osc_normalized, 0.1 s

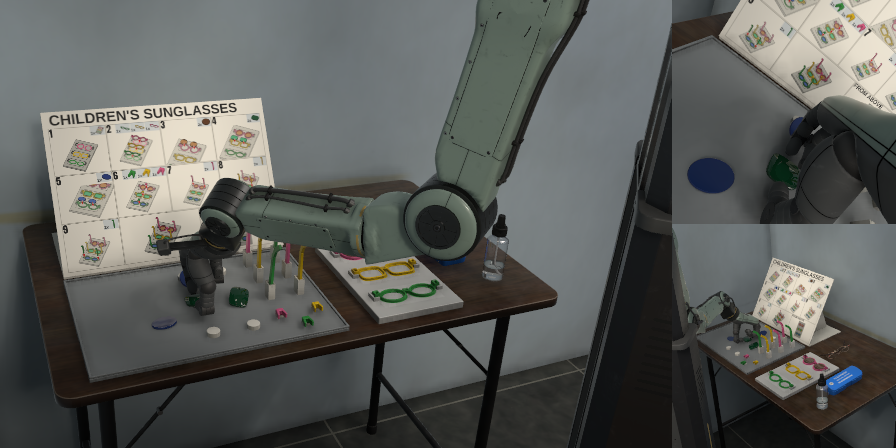R 573 -127 10, 0 0 -100, 67 -74 0, 23, tips 23 27 129, 23 85 130, 8 52 89, -13 48 80. Base. Camera 8 897 722, 27 -86 -43, -94 -33 6

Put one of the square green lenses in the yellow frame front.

[0.000, 0.000, 0.000, 0.000, 0.000, 0.000, 0.70, 0.000, 0.019, 0.000, 0.000, -0.019, 0.000, 0.000, 0.000, 0.000, 0.000, 0.000, 0.000, 0.000, 0.000, 0.000]
